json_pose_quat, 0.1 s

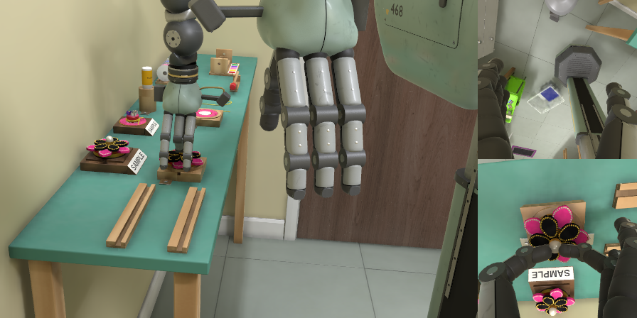R 411 -355 56, 0 0 -100, 32 95 0, 7, tips 0 -16 130, 23 78 145, 0 9 131, -23 78 145. L 404 268 311, 0 0 -100, 0 -100 0, 126, tips 0 76 145, 23 -74 147, 0 -74 147, -23 -74 147. Base. Camera 570 704 488, -24 -89 -39, -97 24 4
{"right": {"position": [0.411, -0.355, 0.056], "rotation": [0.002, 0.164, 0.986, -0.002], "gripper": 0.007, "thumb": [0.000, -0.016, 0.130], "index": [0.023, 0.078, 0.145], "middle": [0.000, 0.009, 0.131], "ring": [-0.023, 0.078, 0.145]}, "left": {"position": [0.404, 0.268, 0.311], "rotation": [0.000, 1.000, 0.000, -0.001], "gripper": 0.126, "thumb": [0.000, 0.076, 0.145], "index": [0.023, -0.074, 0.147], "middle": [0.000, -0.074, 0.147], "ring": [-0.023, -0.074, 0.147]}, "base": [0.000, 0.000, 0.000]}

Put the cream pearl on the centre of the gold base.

{"right": {"position": [0.411, -0.355, 0.053], "gripper": 0.000, "thumb": [0.000, -0.008, 0.125], "index": [0.023, 0.077, 0.145], "middle": [0.000, -0.002, 0.125]}}
